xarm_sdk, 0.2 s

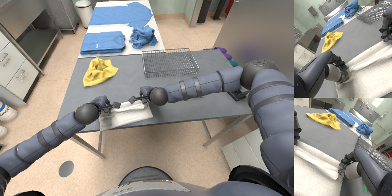R 512 -27 874, 6 14 -99, 98 15 8, 6, tips 15 36 124, 21 58 126, 4 58 126, -13 58 121, -28 60 109. L 474 159 875, 10 -11 -99, -99 -15 -8, 7, tips 15 -36 124, 21 -57 125, 4 -58 125, -12 -58 122, -28 -60 109. Base. Head -6 54. Camera 123 -7 1441, 58 -6 -81, -10 -99 0
right.set_servo_cartesian([511.9, -26.6, 874.1, 175.2, -7.2, 99.4])
right.set_gripper_position(57)
right.move_thumb(15.2, 36.4, 124.2)
right.move_index(21.2, 58.0, 125.6)
right.move_middle(4.2, 57.7, 125.8)
right.move_ring(-12.7, 58.5, 121.5)
right.move_little(-27.7, 60.1, 109.2)
left.set_servo_cartesian([474.4, 159.0, 874.5, -175.2, -7.1, -82.1])
left.set_gripper_position(62)
left.move_thumb(15.0, -35.6, 124.3)
left.move_index(21.0, -57.3, 125.4)
left.move_middle(4.0, -57.9, 125.5)
left.move_ring(-12.5, -58.2, 121.6)
left.move_little(-27.7, -60.3, 109.4)
base.move(0.0, 0.0, 0.0)
head.move(-5.8, 54.3)

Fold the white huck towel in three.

right.set_servo_cartesian([511.8, -26.9, 874.1, 175.0, -7.2, 99.3])
right.set_gripper_position(59)
right.move_thumb(15.3, 36.1, 124.3)
right.move_index(21.2, 58.0, 124.9)
right.move_middle(4.2, 57.6, 125.8)
right.move_little(-27.6, 60.1, 109.2)
left.set_servo_cartesian([474.7, 159.1, 873.3, -175.1, -7.0, -82.1])
left.move_thumb(15.2, -35.3, 124.3)
left.move_index(21.0, -57.5, 125.4)
left.move_middle(3.9, -57.9, 124.9)
left.move_ring(-12.5, -58.2, 121.7)
left.move_little(-27.6, -59.9, 109.4)
base.move(0.1, 0.0, 0.0)
head.move(-6.0, 54.3)
